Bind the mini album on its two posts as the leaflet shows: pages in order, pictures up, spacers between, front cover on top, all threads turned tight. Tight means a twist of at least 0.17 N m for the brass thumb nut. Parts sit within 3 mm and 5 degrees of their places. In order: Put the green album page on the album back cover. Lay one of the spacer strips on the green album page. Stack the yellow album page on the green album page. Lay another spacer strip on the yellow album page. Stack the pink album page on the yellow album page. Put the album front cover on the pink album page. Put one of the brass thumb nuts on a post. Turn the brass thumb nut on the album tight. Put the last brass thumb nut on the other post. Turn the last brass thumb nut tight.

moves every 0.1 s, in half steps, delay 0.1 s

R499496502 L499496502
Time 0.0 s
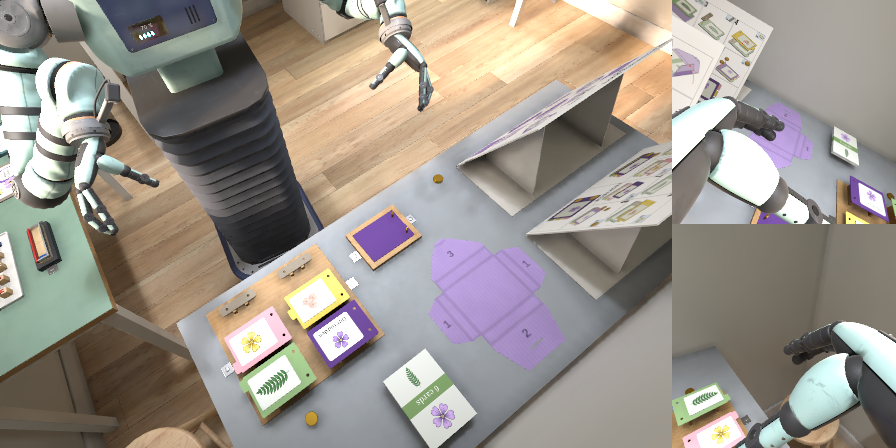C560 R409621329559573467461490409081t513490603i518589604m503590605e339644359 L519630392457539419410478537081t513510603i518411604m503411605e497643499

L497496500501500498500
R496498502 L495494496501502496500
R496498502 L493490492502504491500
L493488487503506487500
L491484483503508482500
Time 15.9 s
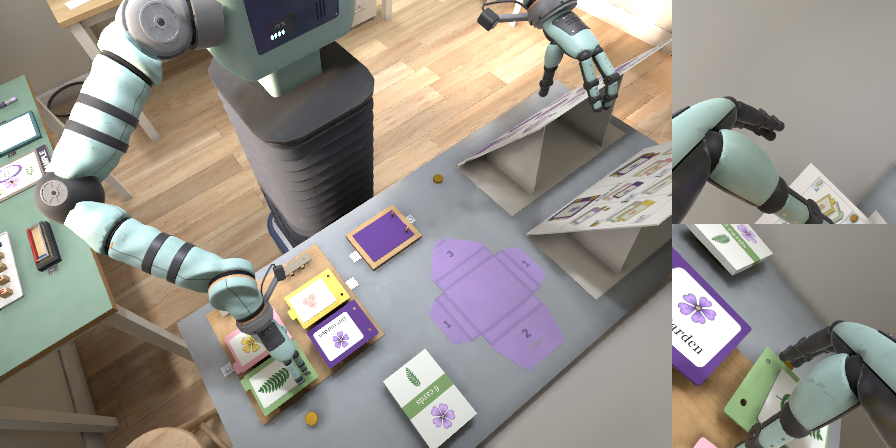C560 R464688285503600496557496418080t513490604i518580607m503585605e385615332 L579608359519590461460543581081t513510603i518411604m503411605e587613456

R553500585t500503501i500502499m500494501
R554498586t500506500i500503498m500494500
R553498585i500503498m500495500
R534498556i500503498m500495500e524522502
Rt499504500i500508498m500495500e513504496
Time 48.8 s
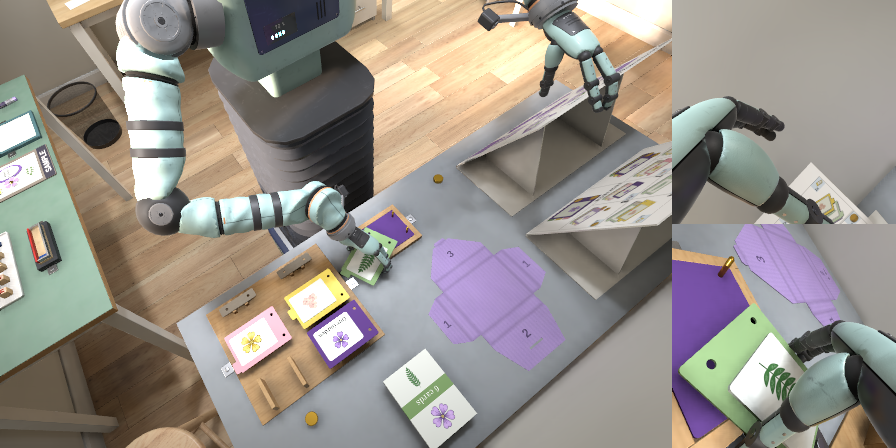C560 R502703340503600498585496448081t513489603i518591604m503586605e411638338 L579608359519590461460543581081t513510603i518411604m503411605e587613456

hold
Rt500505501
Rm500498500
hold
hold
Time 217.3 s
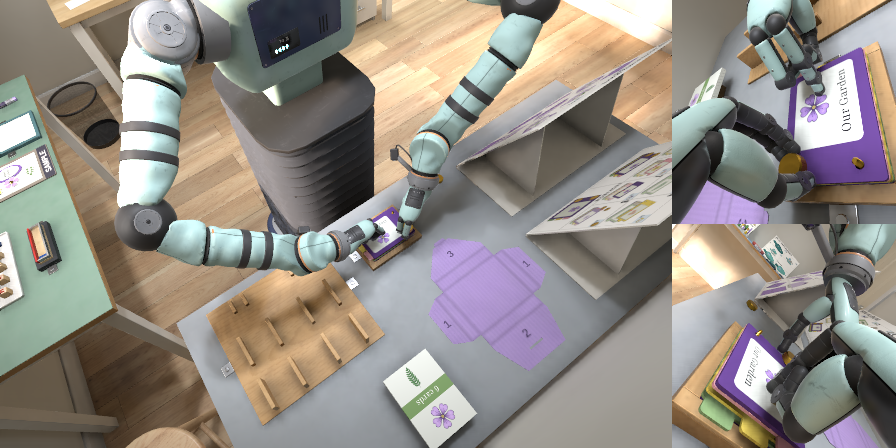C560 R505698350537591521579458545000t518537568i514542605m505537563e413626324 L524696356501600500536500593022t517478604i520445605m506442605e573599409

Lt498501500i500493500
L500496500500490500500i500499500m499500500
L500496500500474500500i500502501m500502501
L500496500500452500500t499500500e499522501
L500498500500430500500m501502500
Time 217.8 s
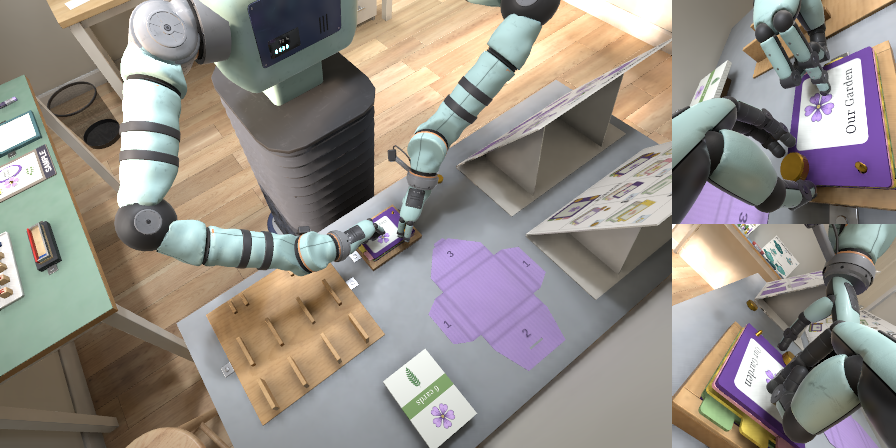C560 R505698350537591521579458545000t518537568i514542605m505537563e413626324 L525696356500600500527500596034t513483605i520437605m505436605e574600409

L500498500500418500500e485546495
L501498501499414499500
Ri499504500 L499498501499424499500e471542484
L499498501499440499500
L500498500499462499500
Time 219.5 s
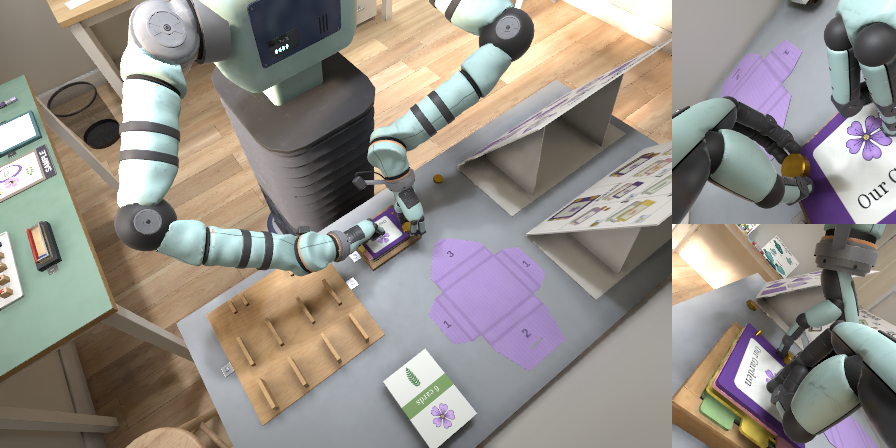C560 R505698350537591521579458545000t518537568i514543605m505537563e413626324 L525696356500600500443500582021t513480605i520447606m506445605e567614406

Ri499503500 Lt500493498i500504498m500502499
Lt501482495i499509496m499505497
Lt502474491i498513495m499509495
L499498501500502500500t502480494i498511497m499508497
L499496501500514500500
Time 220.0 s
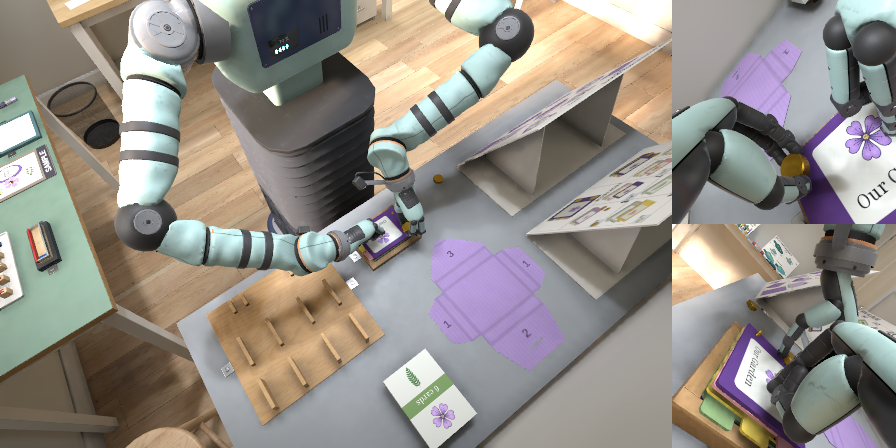C560 R505698350537591521579458545000t518537568i514542605m505537563e413626324 L525696356500600500443500582016t512477604i521449605m505447605e567614406

L500496503500526500500
L500498503500536500500m500508497
Ri499504500 L499498501501544501500t501481494i497511496m500508496e517474506
Ri499504500 L497498503501546501500t500478492i497512495m500509495
Ri499504500 L498498504500546500500t500476491i497513495m500510495
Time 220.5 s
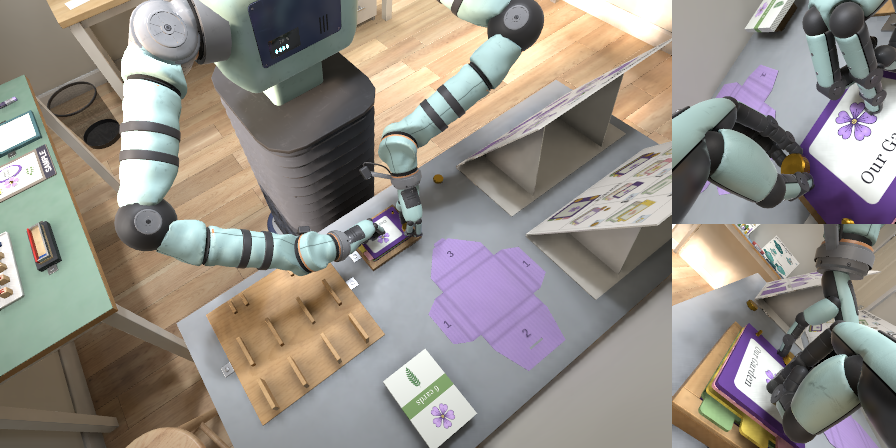C560 R505698350537591521579458545000t518537568i514542605m505537563e413626324 L525696356500600500471500596016t515477604i520449606m504448605e570610408

Ri499504500 L498498504500546500500t499475490i498514494m500510495e510472504
Ri499504500 L498498504501546501500t497476490
Ri499504500 L498498504501540501500t495476491
Ri499504500 L498496504501532501500
Ri499504500 L498496504503520500500t492478491
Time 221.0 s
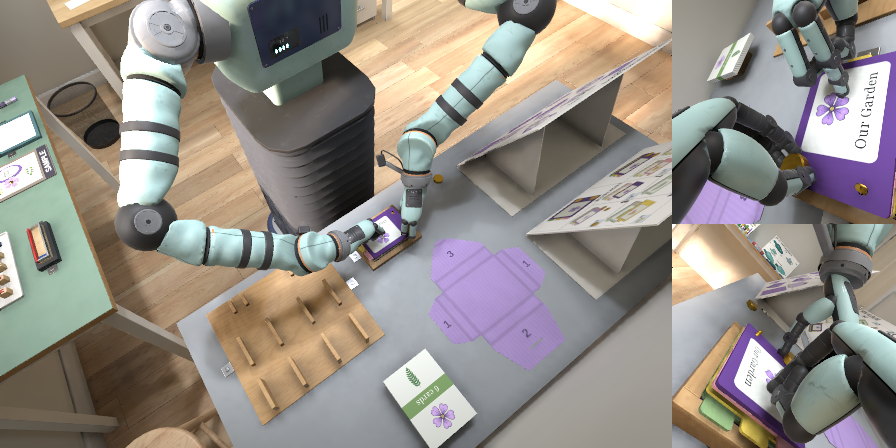C560 R505698350537591521579458545000t518537568i514542605m505537563e413626324 L525696356500600500510500600013t520474604i519448605m504449604e573604410

Ri499504500
Ri499504500 L497498503500502500500t490478491i498516494m501509496
Ri499504500
Ri499504500 Lt489477491i498515495
Ri499504500 Lt496484494i498512496m500507497
Ri499504500 Lt497494498i499504499m500503499
Ri499504500 Lt501500500i500499500m500500499
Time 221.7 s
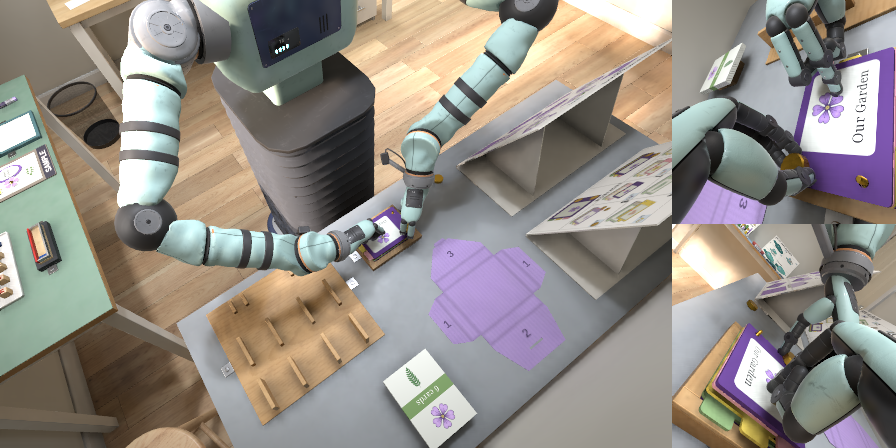C560 R505698350537591521579458545000t518537568i514543605m505537563e413626324 L525696356500600500516500599014t519475604i520448605m504448604e574602410

Ri499504500 Lt500501500i500498500m500499500
Ri499504500 Lt500502500i500498500m500498500
Ri499504500 Lt499502500i500497500m500498500
Ri499504500 Lt498506500i500493500m500495500
Ri499503500 Lt496507500i500490500m501491500
Lt495506500i500489499m502491500
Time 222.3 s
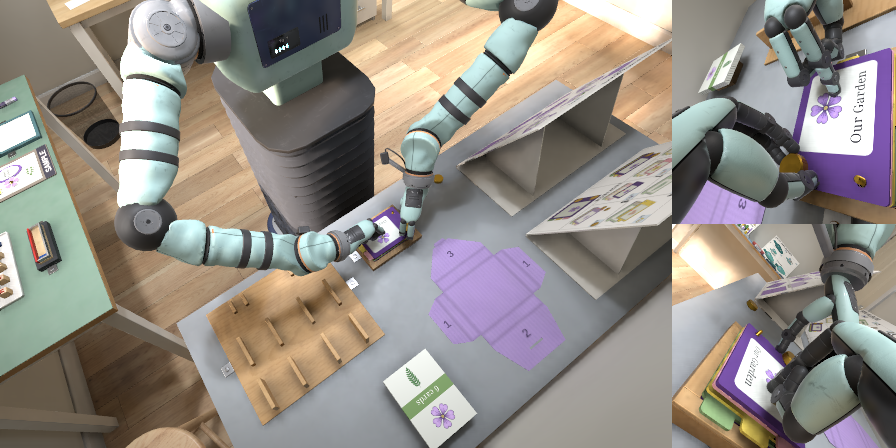C560 R505698350537591521579458545000t518537568i514543605m505537563e413626324 L524696356500600500516500599024t519479604i520443605m504443605e574602410

Lt495503500i500491499m501495500
L501494501i500496499m501499500
L500482503i500502500
L501468504500498500500t499503500i500501501m500498500
L510456516500494500500
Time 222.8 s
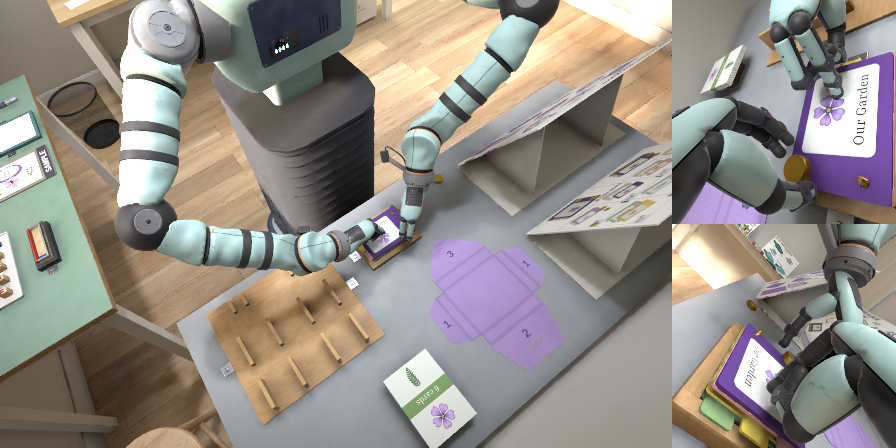C560 R505698350537591521579458545000t518537568i514542605m505537563e413626324 L524694356500600500516500599035t514484604i520435604m505437605e574601410

L520454530500488500500e522462520
L534460550500480500500e532472539
L545470568500476500500e541484558
L550482579500474500500e544494569
L553494585500472500500e542504576
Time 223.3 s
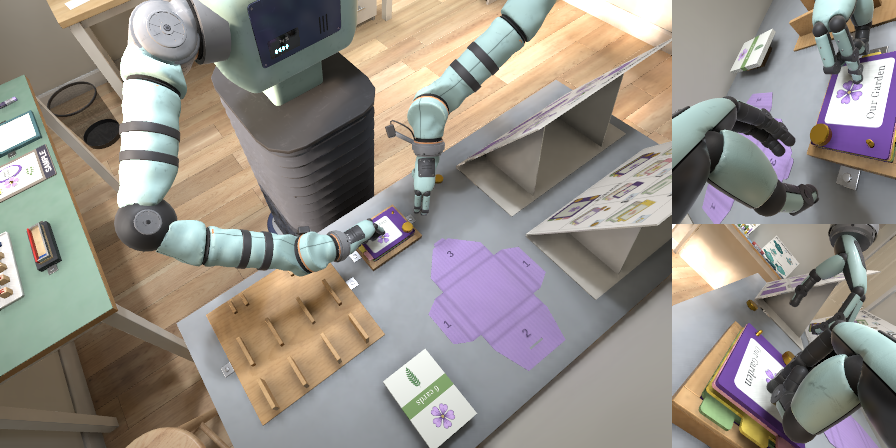C560 R505698350537591521579457545000t518537568i514542605m505537563e413626324 L533684368500600500500500600039t513486604i520435605m505435605e581593419

L556504585501470499500e538510580
L554512583503470500500e530516581
L548524573500474500500e522522570
L539532562500478500500
L529532545501482499500
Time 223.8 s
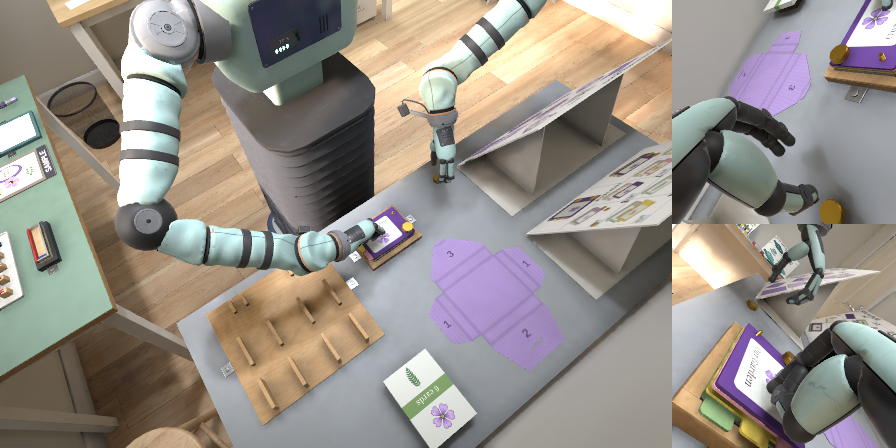C560 R505698350537591521579458545000t518537568i514542605m505537563e413626324 L547688390500600500474500597039t513486604i520435605m505435605e591597440

Ri499504500 L519528532501486499500
L508516517
hold
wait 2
L500498500
Ri499504500 L500500500
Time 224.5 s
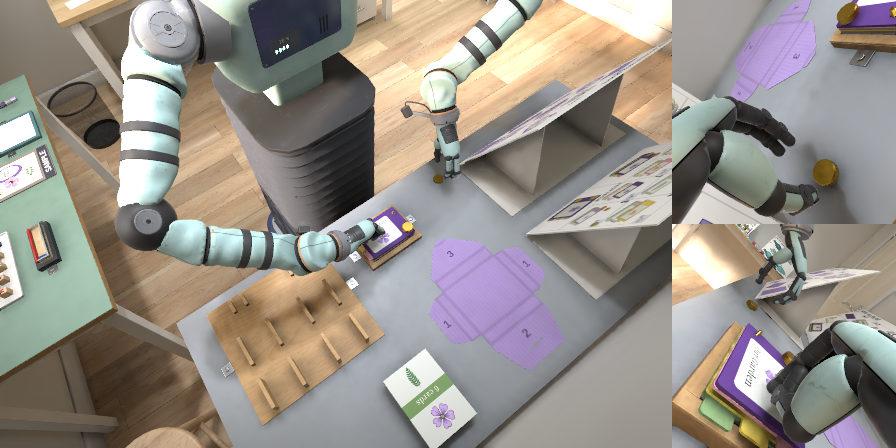C560 R505698350537591521579458545000t518537568i514542605m505537563e413626324 L550693396500600500466500594039t513486604i520435605m505435605e592602447

L496514498t500495500i500502500m500502500
Ri499505500 L493528496t499499500i500501500m500501500
Ri499505500 L494532497t500496500i500502500m500502500e492528486
Ri499505500 L496530498t500501500i501500500m500500501e493524487
L497526500e495520491
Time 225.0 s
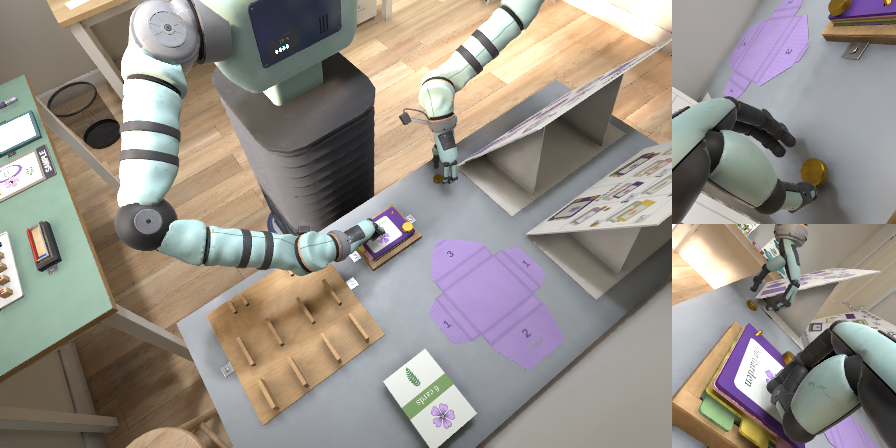C560 R505698350537591521579458545000t518537568i514542605m505537563e413626324 L549699395500600501466500594036t513484604i520436605m505436605e591606445

L499522501e494518494
L500512503e497510497
Lm500500499
Li499500500
Lt500498501i499503500m500504500
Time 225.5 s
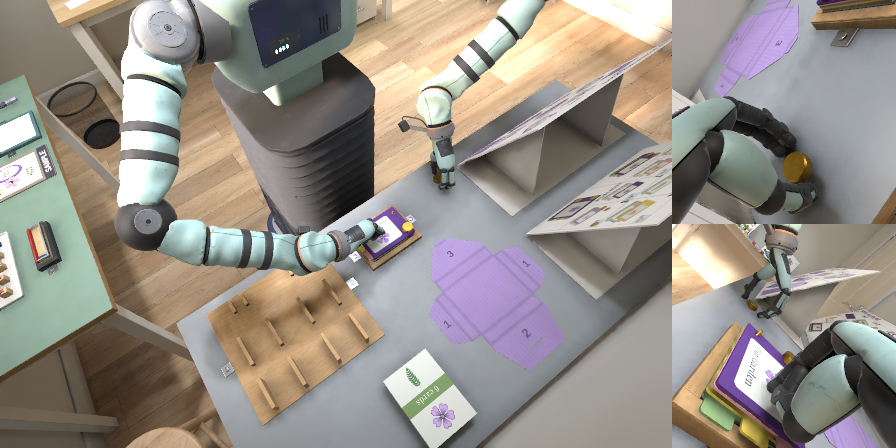C560 R505698350537591521579458545000t518537568i514543605m505537563e413626324 L549704395500600500466500594037t513485604i520436605m505436605e590610444

Ri500504500 Lt500496500i500505500m500505500
Lt500495500i500505500
Lt500495500i500505500m500505500
Ri499504500 Lt500496500i500505500m500505500
Ri499504500 Lt500496500i500505500m500505500
Ri499504500 Lt500496500i500506500m500505500
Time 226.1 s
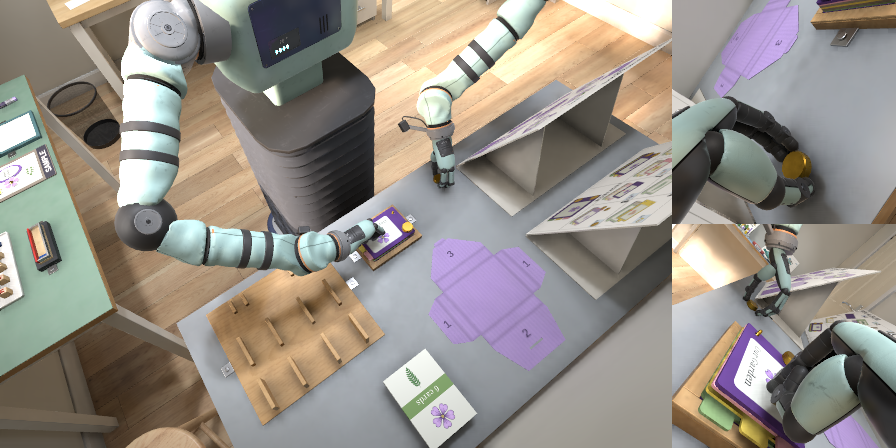C560 R505698350537591521579458545000t518537568i514543605m505537563e413626324 L549704395500600500466500594025t513480605i520442605m505443605e590610444

Ri499504500 Lt500496500i500506500m500505500
Lt500499500i500501500m500501500
Lt500495499i499502499m500501499
Lt500492498i499503499m500502499
Li499503499
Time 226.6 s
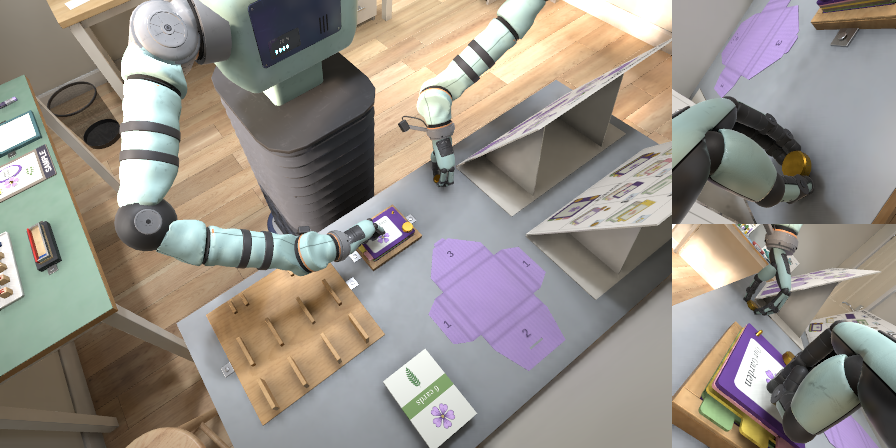C560 R505698350537591521579458545000t518537568i514543605m505537563e413626324 L549704395500600500466500594020t513478605i520446606m505446605e590610444

Lt500492498i500505499m500504499
hold
Lm500505498
hold
hold
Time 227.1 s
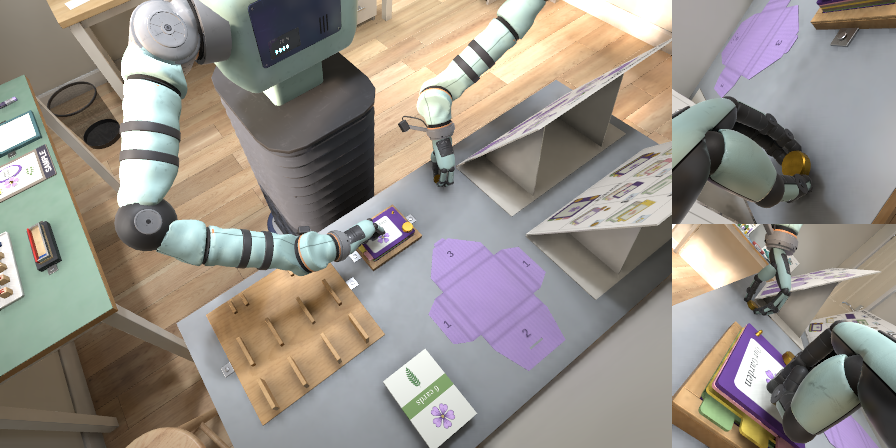C560 R505698350537591521579458545000t518537568i514542605m505537563e413626324 L549704395500600500466500594018t513477605i521446606m505446605e590610444

hold
L499500499
hold
hold
L499488501
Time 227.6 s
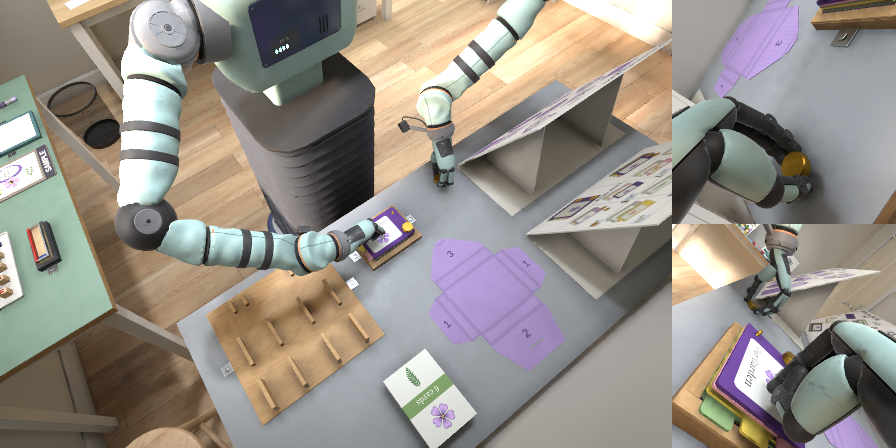C560 R505698350537591521579458545000t518537568i514542605m505537563e413626324 L549704394500600500466500594018t512478605i520447605m505447605e589610443

L497476500t502492498i499503499
L494464497500496500500
L490454493500492500500
L479440484499486501500e499476482
L467434474500478500500e492484463
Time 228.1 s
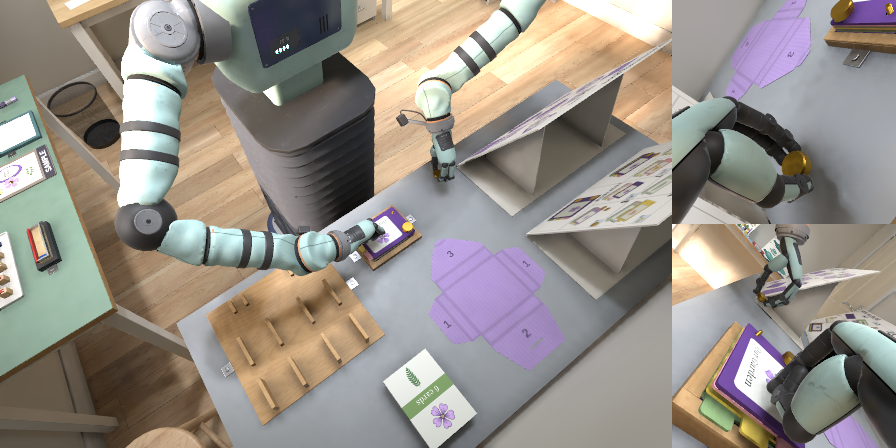C560 R505698350537591521579458545000t518537568i514542605m505537563e413626324 L548695393500600500462500593018t514477604i520446606m505447605e590607444

L450444462500474500500e479508440
L436460450500472500500e467526419
L428484444500470500500e450546407
L428504442499472499500e436556409
L436520450499474499500e435564432
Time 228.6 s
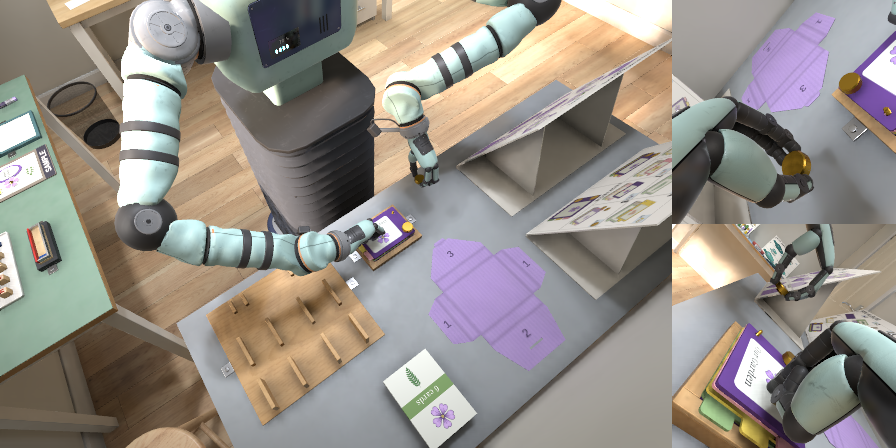C560 R505698350537591521579458545000t518537568i514543605m505537563e413626324 L532686380500600500439500580018t514477604i520446606m505447605e583610426

L449528460500478500500e443576466
L463528472500484500500e456574492
L476524484499490499500e469560505
L489512494497494500500e484534507
L497502500
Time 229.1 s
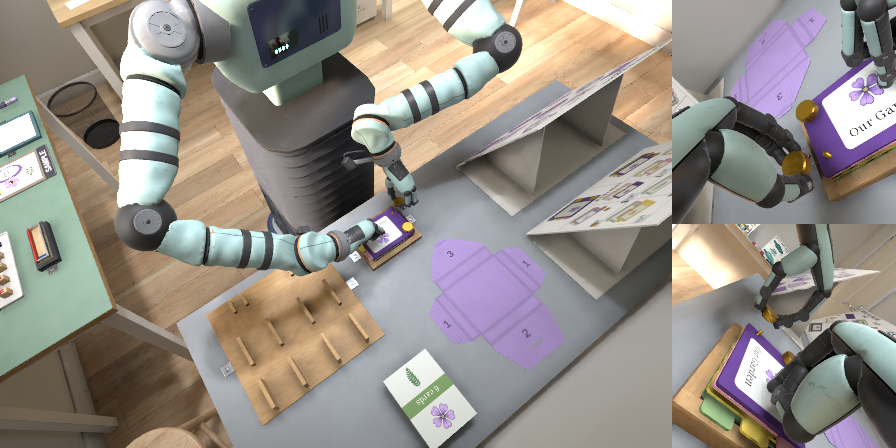C560 R505698350537591521579458545000t518537568i514543605m505537563e413626324 L521693371501600501427500569018t514477604i520446606m505447605e569628417

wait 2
Ri500503500
Ri500503500
Ri500503500 L503498503
hold
Ri499503500
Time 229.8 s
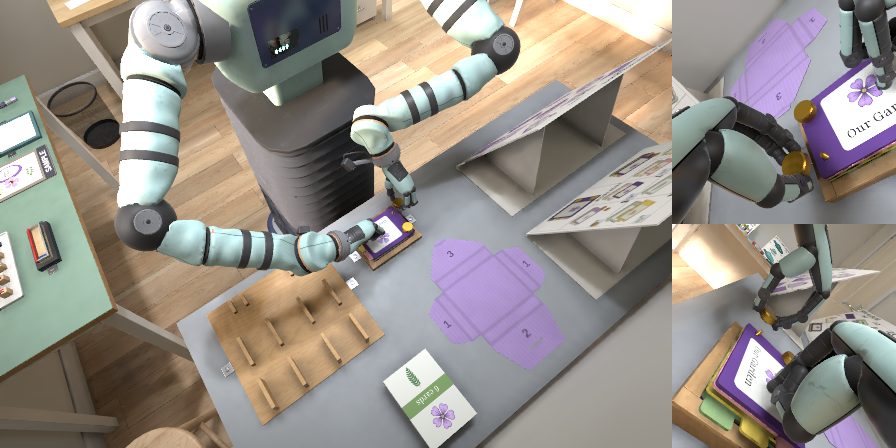C560 R505698350537591521579458545000t518537568i514543605m505537563e413626324 L521693371500600500427500568018t514477604i520446606m505447605e569629418

Ri499503500
Ri499503500
L499496501
L492496494t499492498m500503499e493508498
L485498487e486516497
L482498484e482520495
L483498485500500500500e483518497
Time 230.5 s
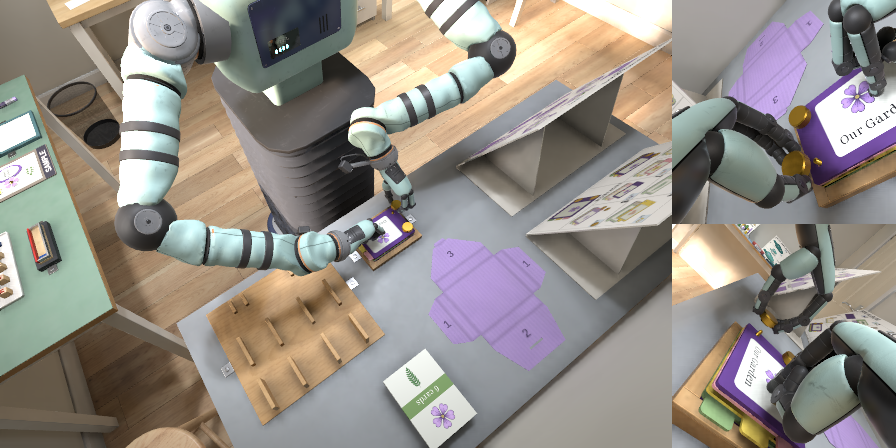C560 R505698350537591521579458545000t518537568i514543605m505537563e413626324 L519693369500600500427500568018t513477604i520446605m506446605e568631417

L492500491e489512500
L499500499
L500504503
L500504503
L499504501
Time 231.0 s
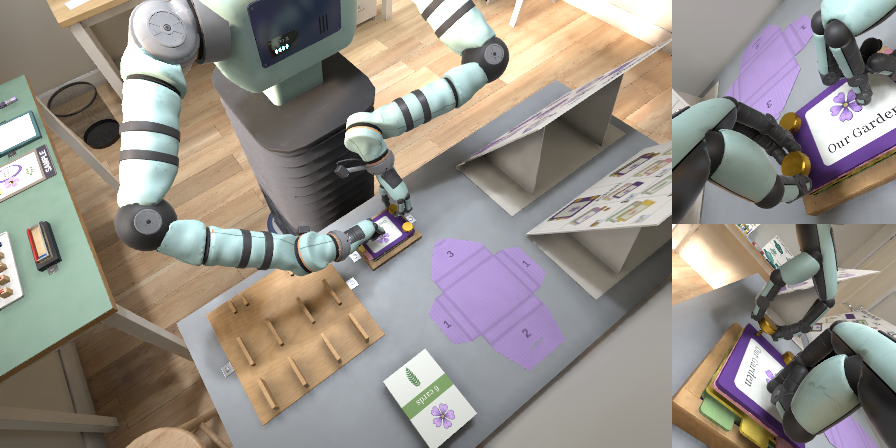C560 R505698350537591521579458545000t518537568i514543605m505537563e413626324 L518694367500600500427500568018t512477604i520446605m506446605e565634417

L499504501t502492499
L501502501
L501502501
L500502503
L500502503t500494498i500503499
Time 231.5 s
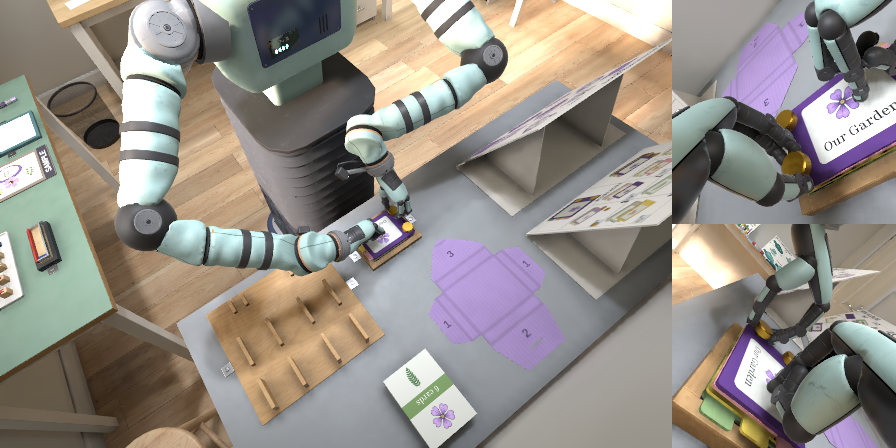C560 R505698350537591521579458545000t518537568i514543605m505537563e413626324 L518695367500600500427500568018t513477605i520446606m506446605e565635417

hold
Ri500503500
Ri500503500 Lt500493498i499504499
Ri500503500
L499500501500504500500t501490498i499505499m499505499
Ri499503500 L500498500500520500500t501488497i499506498m499506498
Ri499503500 L500498500500540500500
